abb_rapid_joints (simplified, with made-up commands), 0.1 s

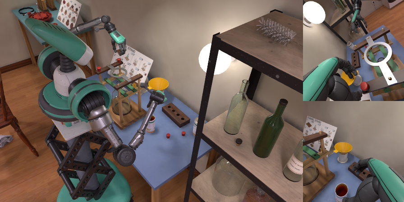R joints 6 37 5 128 66 -82 17, 404 -180 1025, -12 44 -89, 94 33 4, 67, tips 15 7 125, 23 90 125, 6 88 125, -10 40 66, -21 40 60. L joints 82 70 -62 103 114 -81 -40, 442 243 1146, 0 1 -100, -27 96 1, 36, tips 15 -21 124, 24 -72 125, 7 -73 125, -10 -40 66, -21 -40 59. Torso joints 325. Base. Camera -300 -1093 2045, 46 60 -66, 80 -60 1
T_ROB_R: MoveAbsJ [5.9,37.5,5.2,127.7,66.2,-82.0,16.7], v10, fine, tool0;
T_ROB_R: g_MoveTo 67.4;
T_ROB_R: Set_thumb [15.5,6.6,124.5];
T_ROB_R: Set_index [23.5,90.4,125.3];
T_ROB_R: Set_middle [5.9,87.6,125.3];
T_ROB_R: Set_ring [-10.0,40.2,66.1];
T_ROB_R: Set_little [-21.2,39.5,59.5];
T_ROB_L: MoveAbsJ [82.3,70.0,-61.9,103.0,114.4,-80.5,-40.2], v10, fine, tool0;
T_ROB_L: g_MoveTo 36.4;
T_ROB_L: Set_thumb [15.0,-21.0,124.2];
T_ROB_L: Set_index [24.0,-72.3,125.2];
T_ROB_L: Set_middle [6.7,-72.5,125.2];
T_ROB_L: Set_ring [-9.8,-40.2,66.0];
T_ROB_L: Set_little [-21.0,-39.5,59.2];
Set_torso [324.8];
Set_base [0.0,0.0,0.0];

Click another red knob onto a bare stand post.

T_ROB_R: MoveAbsJ [5.6,38.6,1.1,119.9,64.5,-76.8,2.4], v400, fine, tool0;
T_ROB_R: g_MoveTo 45.8;
T_ROB_R: Set_thumb [15.5,18.6,124.5];
T_ROB_R: Set_index [23.5,78.4,125.3];
T_ROB_R: Set_middle [5.9,75.6,125.3];
T_ROB_R: Set_ring [-10.0,40.3,66.6];
T_ROB_R: Set_little [-20.9,39.5,59.5];
T_ROB_L: g_MoveTo 36.2;
T_ROB_L: Set_thumb [15.1,-20.4,124.1];
T_ROB_L: Set_index [23.9,-71.5,125.1];
T_ROB_L: Set_middle [6.7,-72.6,125.1];
T_ROB_L: Set_ring [-9.9,-40.3,66.1];
T_ROB_L: Set_little [-20.8,-39.5,59.1];
